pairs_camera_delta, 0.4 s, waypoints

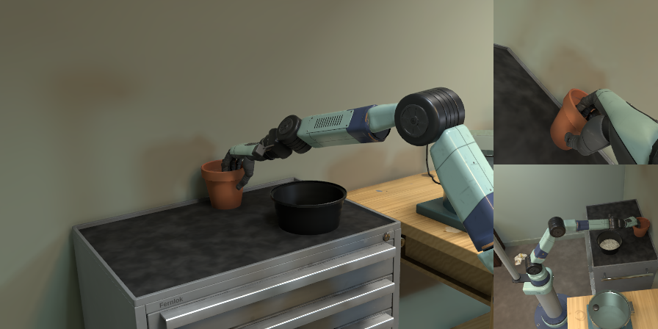R -35 43 1607, -29 82 49, -75 -52 42, 26, tips 15 26 125, 21 67 126, 4 68 125, -12 68 122, -28 71 109. Camera 571, -4 -96 -28

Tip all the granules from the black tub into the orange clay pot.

position x=-1 y=+6 z=+4 rotation rx=+0.1 ry=+0.0 rz=+0.0 grip=-2 thumb thumb_x=+0 thumb_y=+1 thumb_z=+0 index index_x=+0 index_y=-2 index_z=-1 middle middle_x=+0 middle_y=-1 middle_z=+0 ring ring_x=+0 ring_y=-1 ring_z=+0 little little_x=+0 little_y=-1 little_z=+0
